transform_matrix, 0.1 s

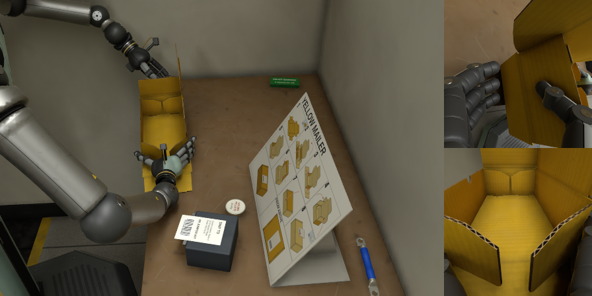R 479 5 25, 35 93 -12, 94 -34 8, 126, tips 0 -97 131, 23 86 142, 0 76 145, -23 76 146. L 555 251 108, 42 -70 -57, -45 -71 54, 45, tips 0 32 144, 23 -31 147, 0 -31 146, -23 -31 146. Base. Camera 209 -1027 942, 31 69 -66, 91 -42 -2
right matrix: -0.035 0.936 0.351 0.479 0.144 -0.343 0.928 0.005 0.989 0.084 -0.123 0.025; gripper: 0.126; thumb: 0.000 -0.097 0.131; index: 0.023 0.086 0.142; middle: 0.000 0.076 0.145; ring: -0.023 0.076 0.146
left matrix: 0.787 -0.447 0.424 0.555 -0.028 -0.713 -0.700 0.251 0.616 0.539 -0.574 0.108; gripper: 0.045; thumb: 0.000 0.032 0.144; index: 0.023 -0.031 0.147; middle: 0.000 -0.031 0.146; ring: -0.023 -0.031 0.146
base: 0.000 0.000 0.000

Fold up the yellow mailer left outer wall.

right matrix: -0.040 0.938 0.345 0.477 0.096 -0.340 0.935 0.006 0.995 0.070 -0.076 0.016; thumb: 0.000 -0.090 0.137; index: 0.023 0.079 0.146; middle: 0.000 0.067 0.148; ring: -0.023 0.065 0.151
left matrix: 0.810 -0.444 0.382 0.557 -0.060 -0.711 -0.700 0.228 0.583 0.544 -0.603 0.102; gripper: 0.047; thumb: 0.000 0.034 0.144; ring: -0.023 -0.030 0.146
